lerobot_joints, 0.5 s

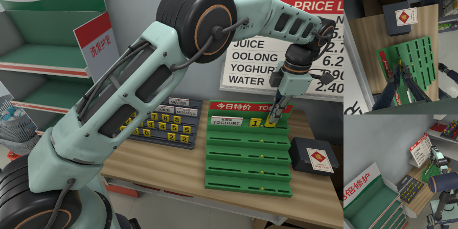R joints 0 51 -3 58 3 70 -143, 676 -14 205, 1 0 -100, -64 -77 -1, 5. Torso joints 436. Base. Camera 155 -230 658, 36 64 -68, 85 -53 -5
{"j1.pos": -0.1, "j2.pos": 51.4, "j3.pos": -3.1, "j4.pos": 58.1, "j5.pos": 2.8, "j6.pos": 70.1, "j7.pos": -143.0, "grip.pos": 4, "t1.pos": 436.0, "forward.pos": 0.0, "left.pos": 0.0, "turn_left.pos": 0.0}

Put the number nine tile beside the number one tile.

{"j1.pos": -0.1, "j2.pos": 52.0, "j3.pos": -2.9, "j4.pos": 59.0, "j5.pos": 2.7, "j6.pos": 68.5, "j7.pos": -142.9, "grip.pos": 0, "t1.pos": 436.0, "forward.pos": 0.0, "left.pos": 0.0, "turn_left.pos": 0.0}
